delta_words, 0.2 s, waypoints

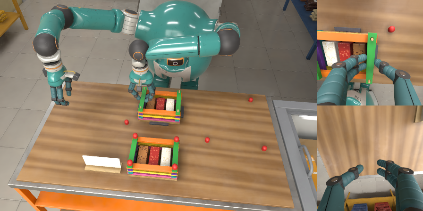R -348 687 659, 0 100 0, -14 0 -99, 31, tips 0 -24 146, 12 24 146, -12 23 147. L -62 746 717, 1 100 0, -100 1 10, 16, tips 0 18 146, 12 -15 147, -12 -16 147. Base. Camera 839, 0 74 67, 100 0 0

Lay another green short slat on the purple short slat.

R left 1 down 1 open 1t500500500i500500501m500501500 L down 4 tipaway 0 open 6t500504500i500496500m500496500 B500500500
